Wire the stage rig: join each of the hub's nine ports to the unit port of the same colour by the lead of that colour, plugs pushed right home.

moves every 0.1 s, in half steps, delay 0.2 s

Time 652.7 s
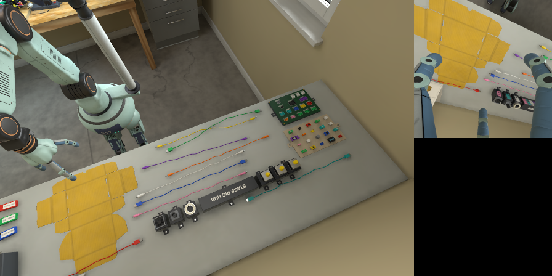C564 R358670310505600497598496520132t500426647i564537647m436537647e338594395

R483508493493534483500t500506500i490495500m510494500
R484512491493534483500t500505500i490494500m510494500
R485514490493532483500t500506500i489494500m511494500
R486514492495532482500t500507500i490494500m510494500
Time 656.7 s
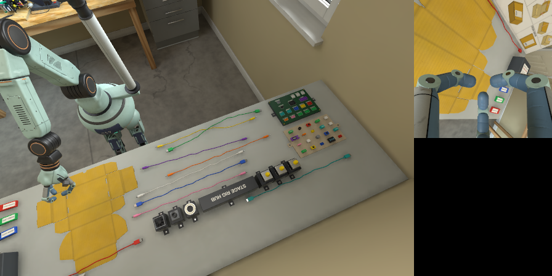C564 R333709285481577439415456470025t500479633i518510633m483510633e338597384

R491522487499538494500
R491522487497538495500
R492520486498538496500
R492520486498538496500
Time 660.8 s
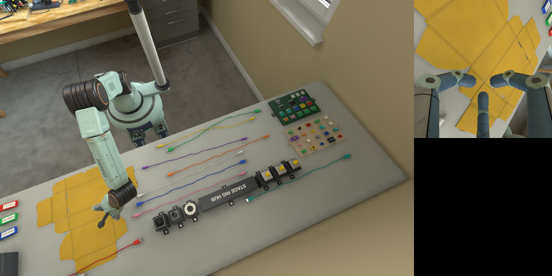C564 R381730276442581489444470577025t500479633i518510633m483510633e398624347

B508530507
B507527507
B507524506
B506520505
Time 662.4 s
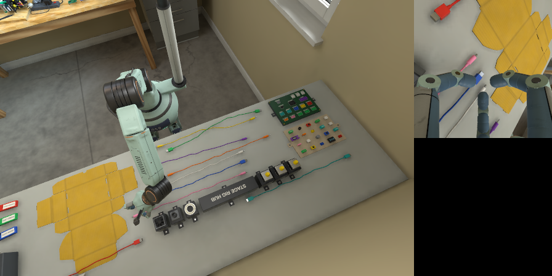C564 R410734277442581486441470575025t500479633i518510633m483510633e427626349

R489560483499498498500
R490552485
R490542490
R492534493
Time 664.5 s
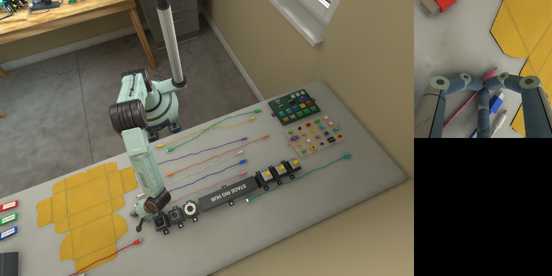C564 R406754272443581486440471575005t500491633i510506632m492506633e427640339

R500468500t500505497i496498498m507494495
R501460502t500506496i496498497m508494494
R501474502i495497497m509493493
R500492500t500507495i494497496
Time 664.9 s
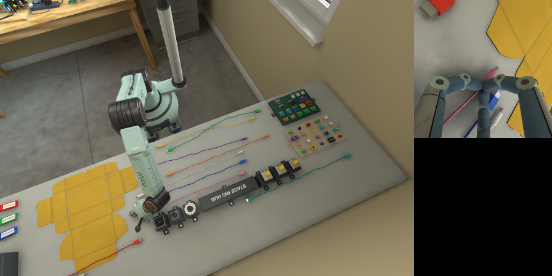C564 R406750272443581486440471574001t500491632i506503630m493506633e427638340

Rt500508495m510492492
Ri493496495m511492491
R500496500t500509494
R499478503i492496494m512491490
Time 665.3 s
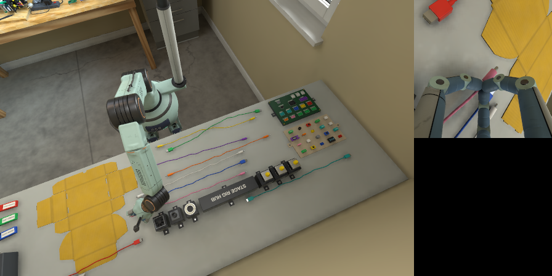C564 R406747272443581486440471574001t500491633i506503630m493506633e427636341

R497458506500496500500t500510493i491495493m513491489
R492448514500486500500m514490488
R487450523500474500500t500511492i490494492m514490487
R480458534500466500500i489494491m515489486
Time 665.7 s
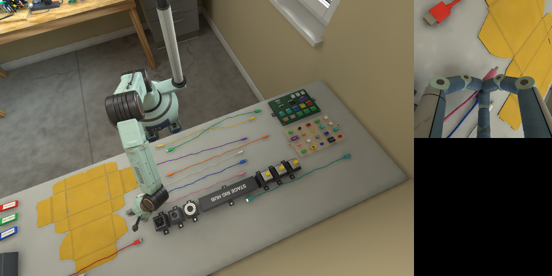C564 R406742272443581485439471574001t500491633i506503630m493506633e426632344

R474470544502464499500t500512491m516489486
R470480549502466499500t500513491i488493490m516489485
R468486550502466499500t500513490i487493489m517488484
R469490551500464500500i488493490m517488485
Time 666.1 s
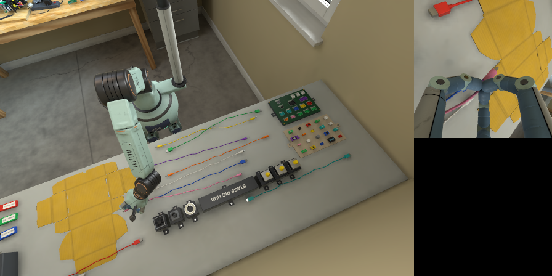C564 R402733279448581472424471558000t500491633i506503630m493506633e422619354

R473492554500464500500t500514490i487492489m518488484
R479494557502466499500t500513490i487493489m517488484
R491496555502466499500t500514489i486492488m518488483
R516500546502464499500t500516488i484491486m520486481
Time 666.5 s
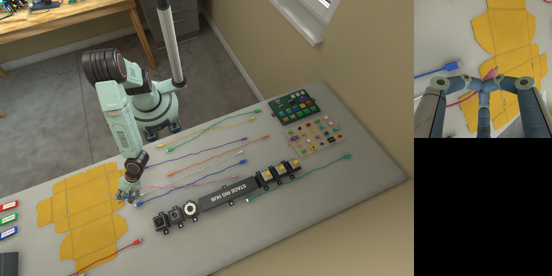C564 R395731290458581459411471535000t500491633i506503630m493506634e416609365

R537504534502464499500t500516487i483491485m521486479
R550508520500464500500i484491485m520486480
R557510508500464500500t500514489i486492488m518487483
R557512501502464499500i487492489m517488484
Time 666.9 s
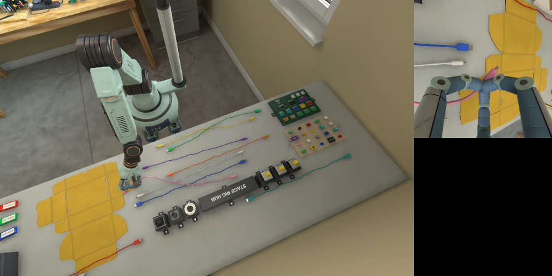C564 R398730300470582450405471510000t500492633i506503631m493506634e414603374

R556512494502464499500
R555514488500464500500
R553518485500462500500
R548520476501462497500t500515488i485491486m519487481
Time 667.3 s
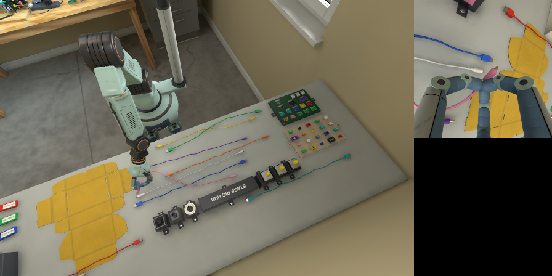C564 R411733301484582445406471484000t500492634i506503631m493506634e416604374

R542522468501464497500t500517486i483490484m521485478
R536524462499464498500t500518485i481489482m523485476
R531524460500466500500
R525522463500468500500
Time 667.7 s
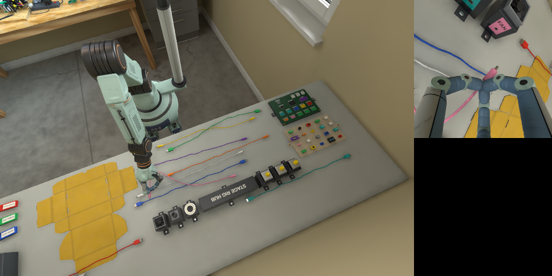C564 R421737296500582443413471459000t500492633i506503631m493506634e417607368

R521520468500472500500t500517486i483490484m521485478
R513512482502484499500t500514489i486492488m518487483
R503504494499494498500
R500500500
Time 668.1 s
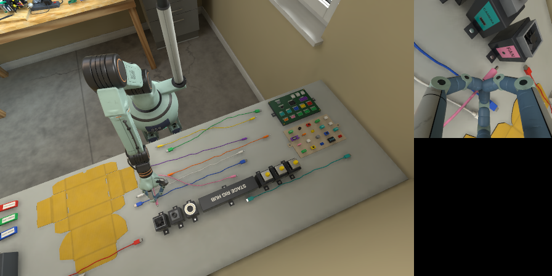C564 R427742287513582444425471440000t500492634i506503631m493506634e416612360

hold
hold
R499512487500498500500
R498522471498498501500
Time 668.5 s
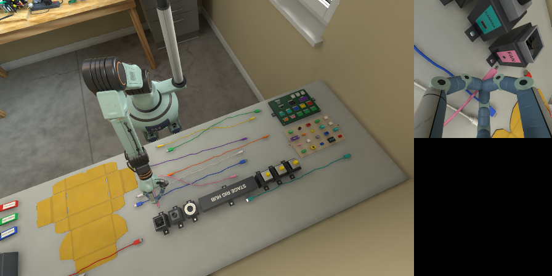C564 R428743287515582444427471438000t500492634i506503631m493506634e416613359

R502520467
R507510471
R507502480
R505500488
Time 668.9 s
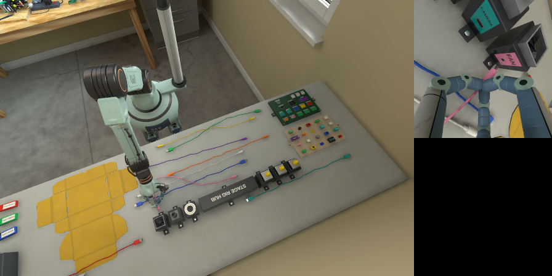C564 R428746282515581444427471438000t500492634i506503631m493506634e416617355

R502500492
R502500492
R504500491
R504498491
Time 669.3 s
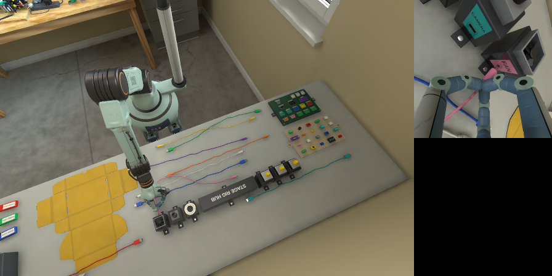C564 R429746279515581444427471438000t500492634i506503631m493506634e417618354

Rt500516488i485491486m520487481
R502500492t500517486i483490484m521486478
Rt500519484i481489481m523485475
hold
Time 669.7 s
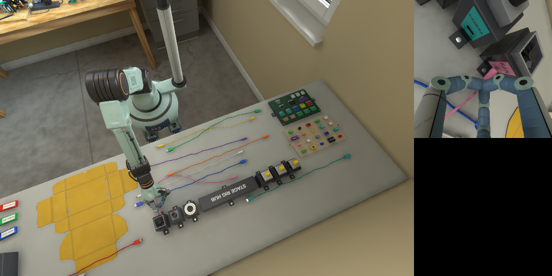C564 R429746278515582444427471438000t500492634i506503631m493506634e417619354

hold
R504500491
R504500486
R505498484
R507498483
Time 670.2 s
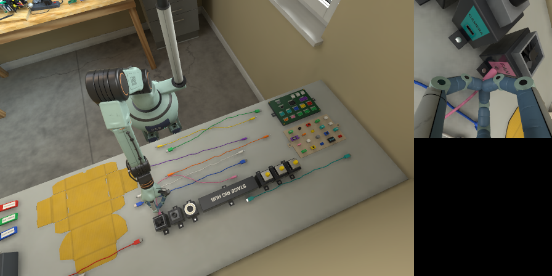C564 R430747278515582444427471438000t500492634i506503631m493506634e417619353

hold
hold
hold
R507500483
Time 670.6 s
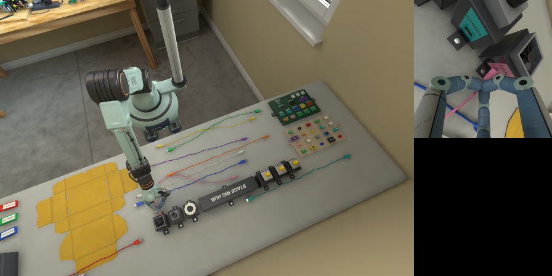C564 R430746277515582444427471438000t500492634i505503631m493506634e417619353

R507500480
R509500479
R508500477
hold
hold
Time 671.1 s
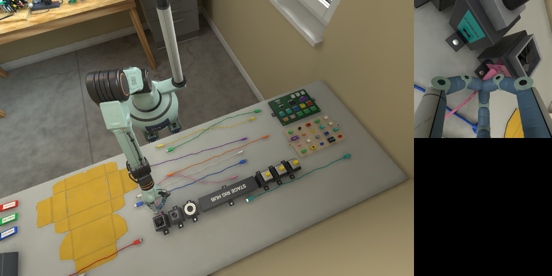C564 R430746276515582444427471438000t500492634i505503631m493506634e417619353

hold
R504500491
R501498497
R500498500
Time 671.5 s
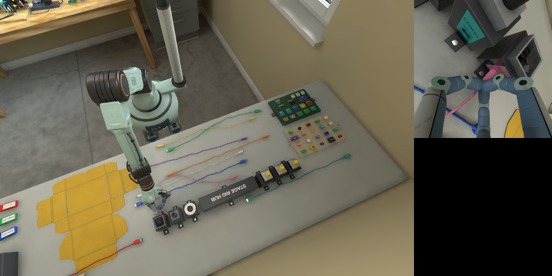C564 R430746276515582444427471438000t500492634i505503631m493506634e417619353

R499500503
R499500503
Rt500517486i483490484m522485478
Rt500514489i487492488m518487483
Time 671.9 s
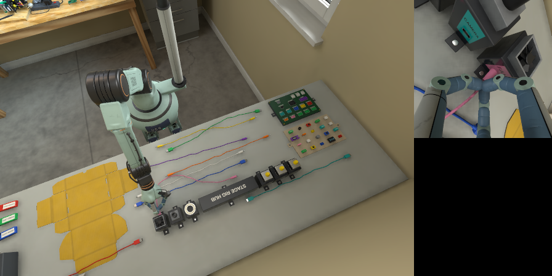C564 R430746276515581444427470438000t500492634i505503631m493506635e417619353

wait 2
Rt500509492i491495492m513490487
Rt500501496i500500498m502496494
Rt500494499i506504501m495501498
Rt500494499i507505501m494501498
R500498500t500494500i506504502m493502500
Rt500498500m497501500
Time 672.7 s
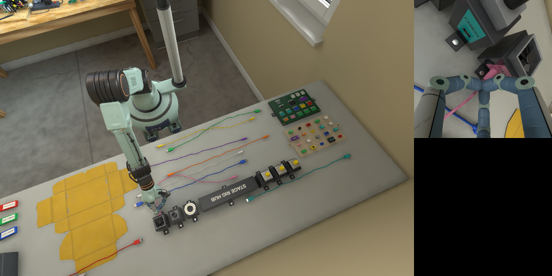C564 R430747276515581444427471438002t500490632i507504630m492506632e417619353

hold
hold
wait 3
R513480516500496500500t500494500i505503500m495503500
R527460533500490500500
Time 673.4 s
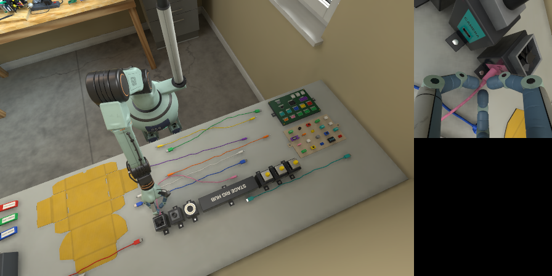C564 R430746276515581444427470438014t500485632i513508632m487507632e417619353

R545458541500478500500t500496500
R563470543500468500500
R573480542500464500500
R578486542502464499500
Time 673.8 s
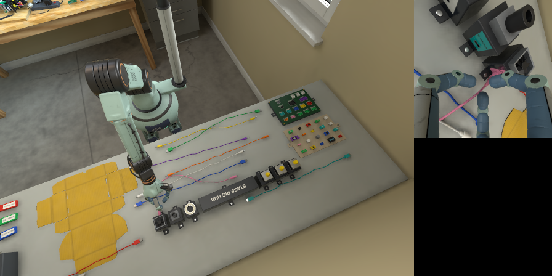C564 R436740282519581445433470432024t500480632i517510632m483510632e418614359

R577492540502464499500
R578494539499464498500
R579498536501464497500
R579500536502464499500
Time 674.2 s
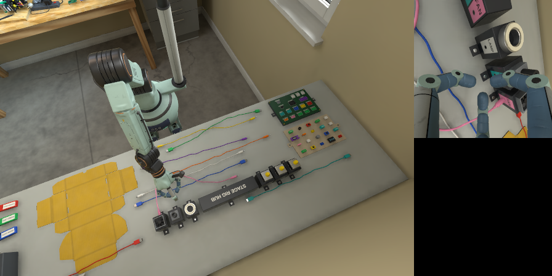C564 R452736291533582452453470417025t500480632i518510632m482510632e421610364

R581500535502462499500
R580502534499462498500
R580504534499464498500
R580506534502464499500
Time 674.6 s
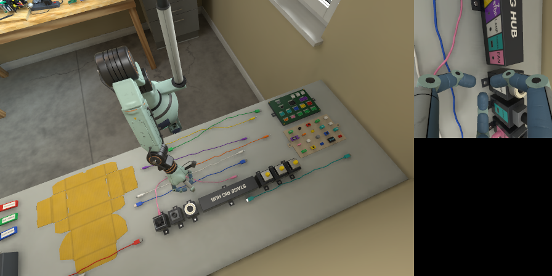C564 R471736299545581463478470407025t500480632i518510632m482510632e426611365

R581508531502464499500
R581510531502464499500
R577514528502464499500
R573516524499466498500
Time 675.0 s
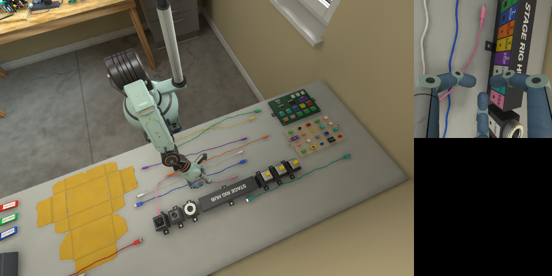C564 R489737307553581477503470405025t500480632i518510632m482510632e432614364

R562520518499470498500
R552522512502476499500
R528516505500486500500
R510506501
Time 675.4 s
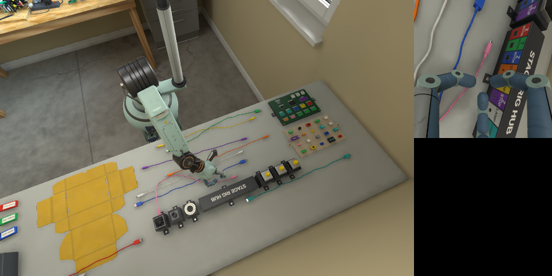C564 R505741313558581491527470408025t500480632i518510632m482510632e440620361

hold
hold
hold
hold
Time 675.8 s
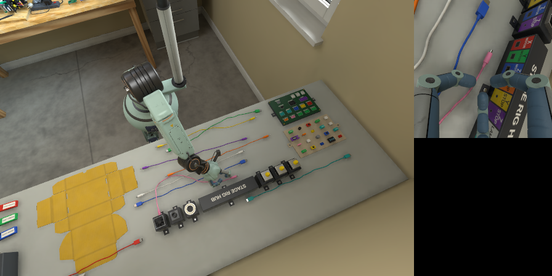C564 R509743314558581494533470410025t500480632i518510632m482510632e442622359

R522514499502508499500
R544528497502516499500
R548536496500518500500
R538536499500518500500
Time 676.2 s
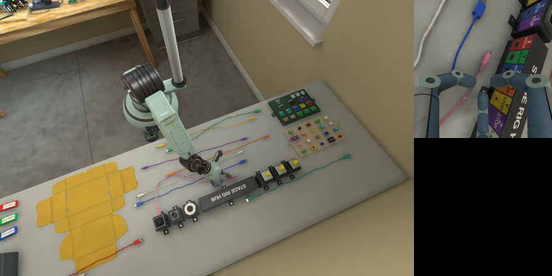C564 R512745313558581493529471409025t500480632i518510632m482510632e443623359

R524534503500512500500
R514528501
R509516500499502498500
hold
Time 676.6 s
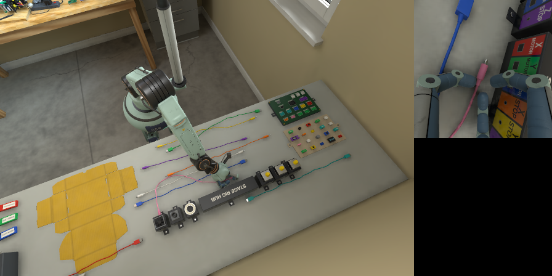C564 R519752313557581487519471406025t500480632i518510632m483510632e450629358

Rm497499502
Rm497498503
Rt500505500i496498500m500497502
R502508504m501497502
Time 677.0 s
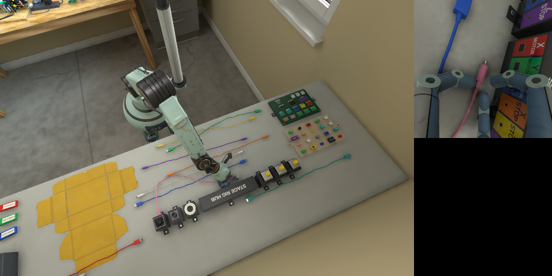C564 R519753313557581485518470406024t500480632i518510632m484511631e451630358

R502508508t500505500i496497500m502497501
Rt500504500i496497500m502496501
R502508504t500504500i496497500m502495501
Rt500503500i496498500m503496500
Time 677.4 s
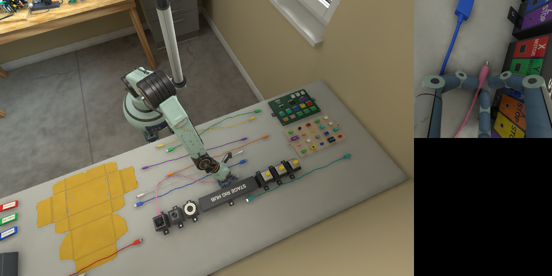C564 R519753314557581485519470406015t500485632i514508632m488510632e451630358

Rt500504500i496498500m503496500
R500506500t500499500i500501500m503496500
Rm504496500
Ri501500500
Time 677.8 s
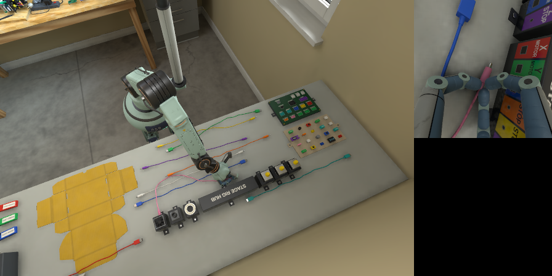C564 R519753314557581486519471406007t500489632i510506632m490507633e451630358

Rt500502500i497498499m502498498
Rt500503499i495497498m502497497
R500502500
R500494500i495497498m503497497
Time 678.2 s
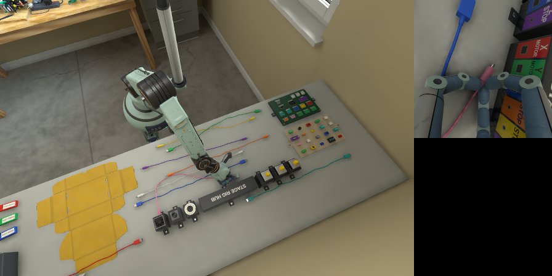C564 R519753314557581486518471406006t500489632i511506632m493505633e451630358

R500482500t500504498i496498498m504497496
R500466500t500504498i497498498m505496496
R499462498t500505498i496498498
R500476500t500505497i496498498m506495495
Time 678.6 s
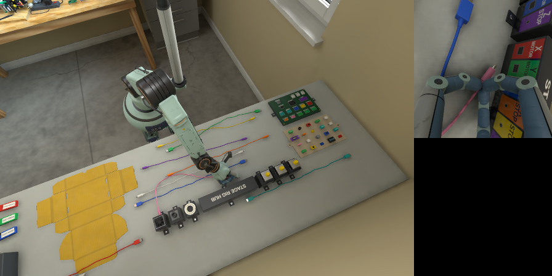C564 R520751314557581486519471406002t500490632i507504630m493506632e451629359

R500492500t500506496i495498497m507494494
Rt500507496i494497496m508493493
Rm509493493
R497496499t500508495i493497495m510492492
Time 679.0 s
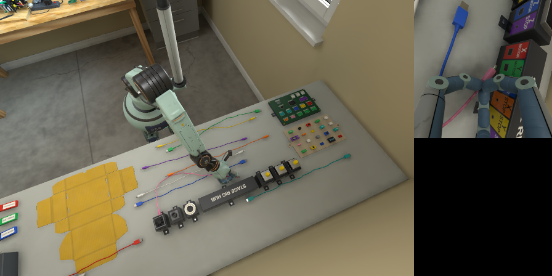C564 R520746314558581486519471406001t500490632i506503630m493506633e449626361

R491478500
R483460498500504500500t500509494i492496494m512491490
R469456497501516502500i491495493m512491489
R457464496501530502500t500510493i490495493m513490489
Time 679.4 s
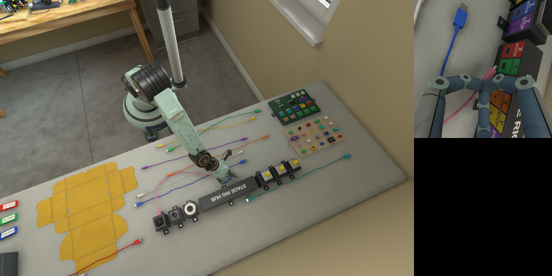C564 R518743314558581486518471406001t500491632i506503630m493506633e448624361

R449472494500536500500
R446482493498536501500t500511492i489494491m514489487
R451488493498534501500t500512492i488494491m515489486
R456494495501530502500t500512491i488493490m516489485
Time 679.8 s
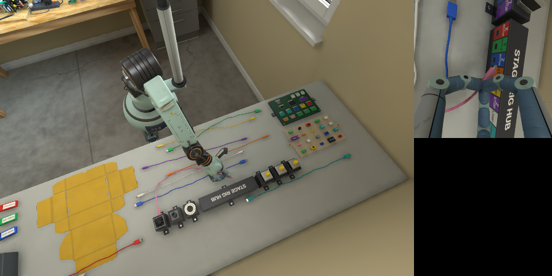C564 R508736312553581474497471404001t500491633i506503630m493506633e442616367

R460498494501526502500t500513491m516488485
R462500493500526500500i487493489
R464500492500524500500
R465502490500524500500
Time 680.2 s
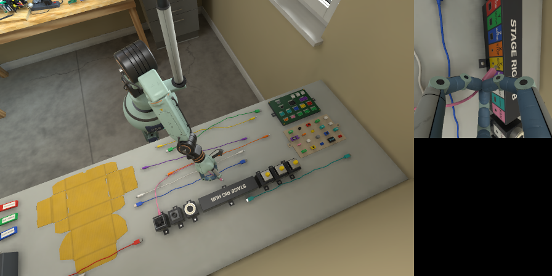C564 R498735311546581464477471407000t500491633i506503630m493506634e439612371

R462502489498526501500
R459506488499528503500
R456510486501530502500
R450514484500534500500
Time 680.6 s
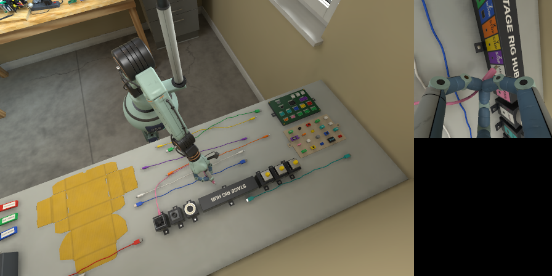C564 R490735309538581456460471413000t500491633i506503631m493506634e437610372

R450522480500538500500
R455528477501538502500
R469536473501536502500
R486536474500532500500t500514489i485491487m519487482
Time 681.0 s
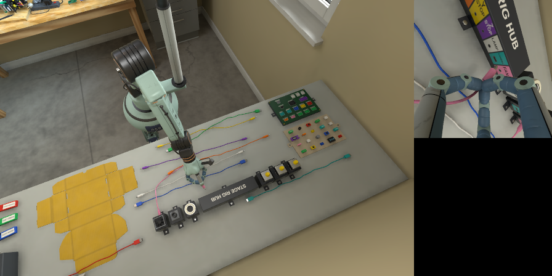C564 R480739305526582448439472426000t500491633i506503631m493506634e437611371

R495522487498518501500t500513490i487493489m517488484
R498506496498506501500
hold
R500500500
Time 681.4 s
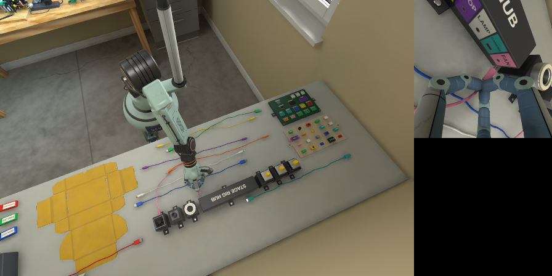C564 R476745301515582444427471438000t500491633i506503631m493506634e441616366

R502502499
R506508494496504500500
R510514490493506499500
R509512491495504498500
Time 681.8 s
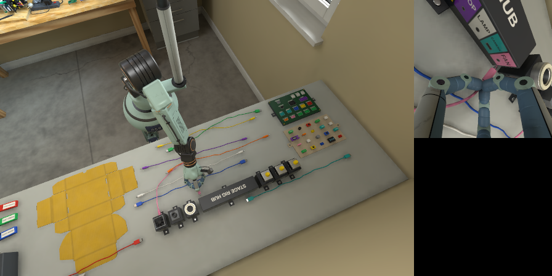C564 R477745300515581444427471439000t500491633i506503631m493506634e441616366

R504502491
R502500492
R502500492
R504500491
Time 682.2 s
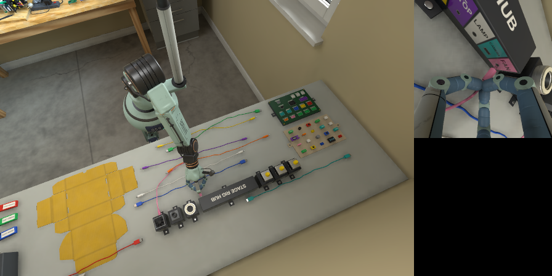C564 R478747298514579441425470441000t500491633i506503631m493506634e444619364

R504500491
Rt500515488i485491486m519487481
R502500495t500516487i483490484m520486479
Rt500518486i481489482m522485477
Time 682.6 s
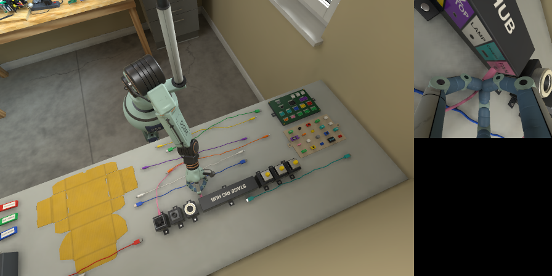C564 R479747297514579441425470441000t500491633i506503631m493506634e444620364

hold
R502498495m522485476
R504498491t500518485
R506500485
R507500483
R506500481
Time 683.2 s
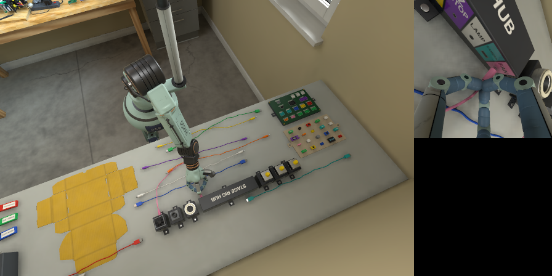C564 R479747297514580441425470441000t500491633i505503631m493506634e444620364

R506500481
R506500478
hold
R507500480
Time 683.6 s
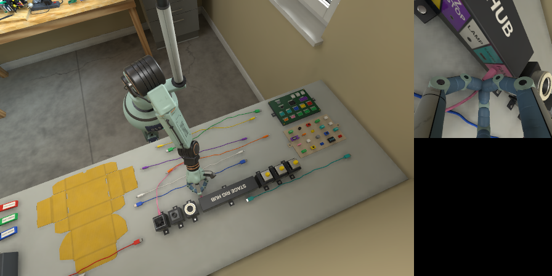C564 R479747296514580441425470441000t500491633i505503631m493506634e444620363

hold
hold
R505502488
R502502495
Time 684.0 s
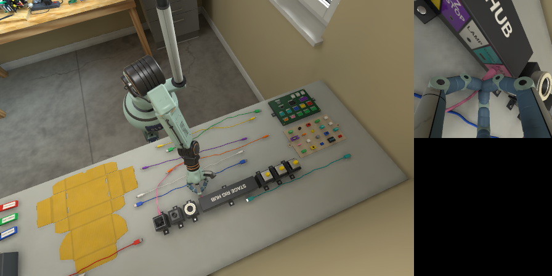C564 R479747296514580441425470441000t500491633i505503630m493506634e444620363

R499502498
R498502501
R498502501
Rt500517487i483490484m521486479
